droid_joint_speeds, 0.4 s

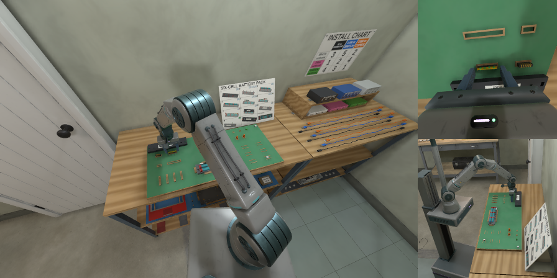R joints -36 48 4 87 -4 45 27, 513 362 42, 0 0 -100, -25 97 0, 57. Torso joints 551. Base. Camera 2 149 720, 66 -1 -75, -2 -100 0

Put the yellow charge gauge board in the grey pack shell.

[0.00, 0.00, 0.00, 0.01, 0.00, -0.01, 0.00, 0.69, 0.000, 0.000, 0.000, 0.000]
